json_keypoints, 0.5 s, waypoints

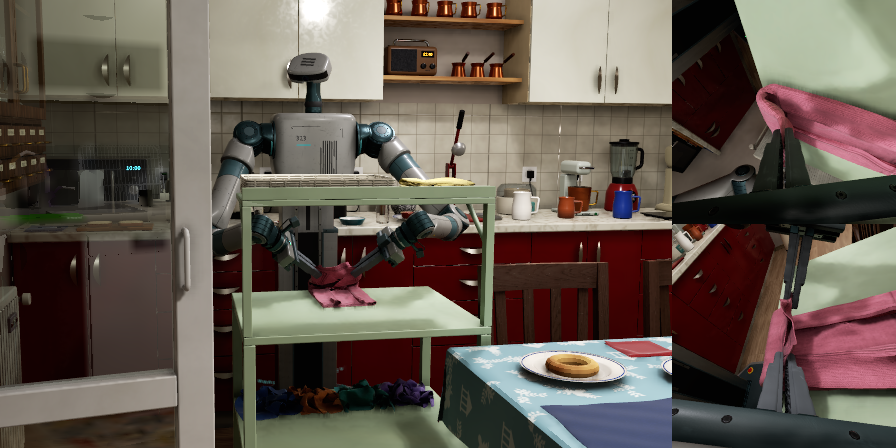R 509 -66 871, -36 72 -59, 85 0 -52, 4. L 508 57 870, -38 -70 -61, 85 0 -53, 4. Base. Camera 2793 -467 1301, -97 20 -12, 20 98 1
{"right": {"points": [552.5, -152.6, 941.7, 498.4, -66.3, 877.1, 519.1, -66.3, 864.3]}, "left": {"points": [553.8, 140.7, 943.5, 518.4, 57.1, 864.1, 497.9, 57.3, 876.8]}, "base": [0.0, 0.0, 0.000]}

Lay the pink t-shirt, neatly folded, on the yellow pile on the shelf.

{"right": {"points": [677.5, -153.5, 918.1, 618.4, -67.1, 858.5, 634.6, -67.0, 846.1]}, "left": {"points": [678.5, 140.8, 921.0, 634.4, 57.1, 846.4, 618.4, 57.2, 858.5]}, "base": [0.0, 0.1, 0.000]}
